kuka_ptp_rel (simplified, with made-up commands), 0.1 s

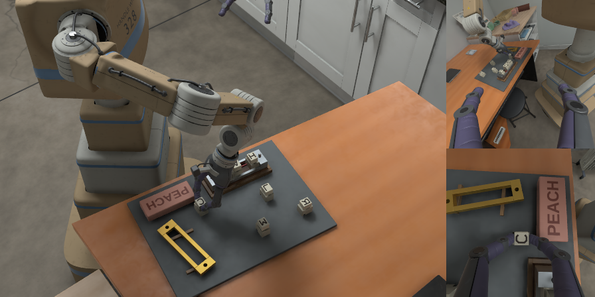R joints 90 31 -128 91 -75 11 26, 284 -370 799, -38 -23 -90, -52 86 0, 19, tips 0 -17 146, 0 19 146. L joints 84 36 -77 82 -69 44 108, 386 100 1029, -30 -79 -54, -85 48 -23, 126, tips 0 75 146, 0 -74 147. Torso joints 510. Base. Camera 398 -1278 2137, -4 63 -78, 100 4 -2

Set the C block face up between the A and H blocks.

R: PTP_REL {A1 1.05, A2 0.40, A3 0.22, A4 1.87, A5 -0.40, A6 -0.54, A7 -0.25}
R: GRIP(4.1)
